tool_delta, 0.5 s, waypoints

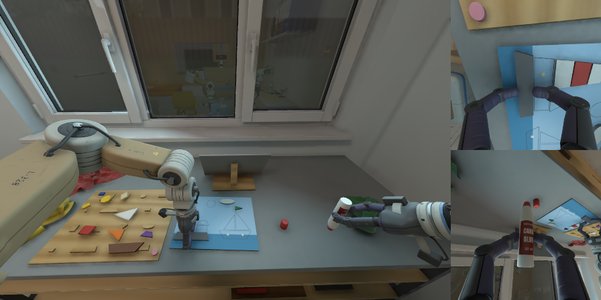R 312 355 255, -34 72 61, -88 -1 -48, 19, tips 0 -17 146, 0 18 146. L -121 538 292, -1 100 0, 2 0 100, 20, tips 0 18 129, 0 -19 132. Base. Head 14 31. Camera 548, 0 52 85, 100 0 0

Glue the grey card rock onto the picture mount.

R500500500500500500485t500521491i500469484 L500500502500500500507t500503500i500496500 B500500500
